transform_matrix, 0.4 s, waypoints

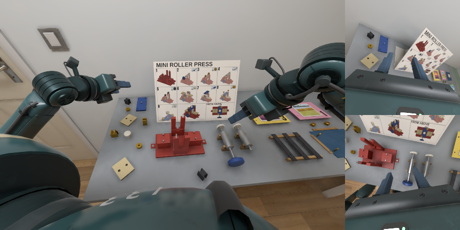R 443 -84 219, 29 31 -91, 73 -68 1, 55. L 435 344 241, 87 -4 -49, 22 -86 46, 51. Base. Camera 107 27 497, 68 23 -70, 32 -95 0
right matrix: 0.618 0.729 0.293 0.443 0.662 -0.684 0.306 -0.084 0.423 0.005 -0.906 0.219; gripper: 0.055
left matrix: 0.436 0.217 0.873 0.435 0.507 -0.861 -0.039 0.344 0.744 0.459 -0.486 0.241; gripper: 0.051
base: 0.000 0.000 0.000

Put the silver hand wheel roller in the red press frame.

right matrix: 0.871 0.477 0.122 0.482 0.471 -0.879 0.075 -0.092 0.143 -0.008 -0.990 0.115; gripper: 0.054
left matrix: 0.185 -0.040 0.982 0.499 0.703 -0.693 -0.160 0.300 0.687 0.720 -0.100 0.195; gripper: 0.047
